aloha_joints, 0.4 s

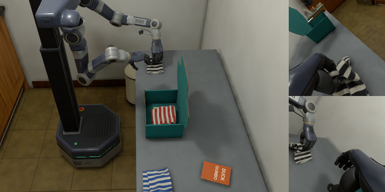R joints 4 8 24 127 44 -93 -38, 429 -206 1003, 33 19 -93, 81 45 38, 52, tips 15 13 124, 21 80 126, 4 81 126, -13 80 122, -28 82 110. L joints 21 48 -56 62 74 -76 -67, 524 40 849, 0 -3 -100, 0 100 -3, 1, tips 16 -42 121, 21 -58 124, 4 -57 124, -13 -55 122, -27 -57 109. Torso joints 610. Base. Camera 399 -1558 2044, 3 72 -69, 100 -4 0
[0.372, 0.838, -0.986, 1.089, 1.286, -1.331, -1.174, 0.01, 0.016, -0.042, 0.121, 0.021, -0.058, 0.124, 0.004, -0.057, 0.124, -0.013, -0.055, 0.122, -0.027, -0.057, 0.109, 0.068, 0.132, 0.424, 2.219, 0.766, -1.618, -0.672, 0.54, 0.015, 0.013, 0.124, 0.021, 0.080, 0.126, 0.004, 0.081, 0.126, -0.013, 0.080, 0.122, -0.028, 0.082, 0.110, 0.610, 0.000, 0.000, 0.000]

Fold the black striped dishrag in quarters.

[0.377, 0.870, -0.968, 1.138, 1.291, -1.380, -1.119, 0.00, 0.016, -0.047, 0.119, 0.020, -0.054, 0.123, 0.004, -0.056, 0.123, -0.013, -0.055, 0.122, -0.028, -0.058, 0.109, 0.068, 0.131, 0.424, 2.218, 0.766, -1.618, -0.672, 0.55, 0.015, 0.013, 0.124, 0.021, 0.080, 0.126, 0.004, 0.080, 0.126, -0.013, 0.081, 0.122, -0.028, 0.083, 0.110, 0.610, 0.000, 0.000, 0.000]
